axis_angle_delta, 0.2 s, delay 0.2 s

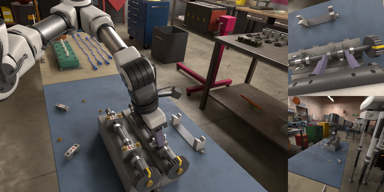R 592 -165 113, 30 -5 -95, -17 -98 0, 56. Base. Camera 273 -499 530, 53 67 -52, 80 -59 6

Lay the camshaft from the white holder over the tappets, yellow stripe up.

position: 0.0 0.0 -0.1; rotation: -0.84 -0.54 0.09 0.1; gripper: 7.1
base: 0.0 0.0 0.0
